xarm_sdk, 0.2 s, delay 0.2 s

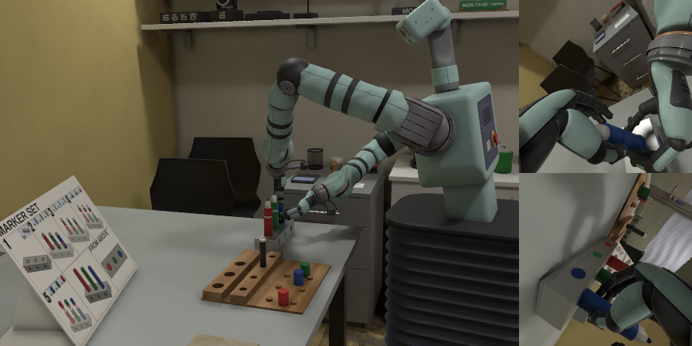R 529 50 67, 91 22 -34, -23 97 0, 20, tips 12 22 105, 20 54 105, 5 55 105. L 537 49 115, -1 0 -100, -55 83 0, 38, tips 13 -14 105, 20 -64 105, 5 -65 105. Base. Camera -231 1540 610, 48 -85 -24, -87 -48 -3
right.set_servo_cartesian([529.5, 50.0, 66.7, -180.0, 70.1, -166.4])
right.set_gripper_position(210)
right.move_thumb(12.3, 22.4, 104.6)
right.move_index(19.6, 54.3, 105.2)
right.move_middle(5.3, 55.5, 104.9)
left.set_servo_cartesian([536.9, 48.6, 115.1, 179.9, -0.6, -146.5])
left.set_gripper_position(406)
left.move_thumb(13.0, -13.6, 104.6)
left.move_index(20.4, -64.3, 105.0)
left.move_middle(5.5, -65.0, 104.9)
base.move(0.0, 0.0, 0.0)

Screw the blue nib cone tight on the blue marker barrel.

right.set_servo_cartesian([530.0, 49.2, 66.5, -180.1, 70.1, -166.5])
right.set_gripper_position(56)
right.move_thumb(12.3, 36.2, 100.7)
right.move_index(18.8, 48.0, 103.7)
right.move_middle(5.5, 48.8, 103.0)
left.set_servo_cartesian([540.9, 50.8, 116.5, 180.3, 0.3, -113.9])
left.set_gripper_position(407)
left.move_thumb(13.1, -13.5, 103.7)
left.move_index(20.4, -63.8, 105.0)
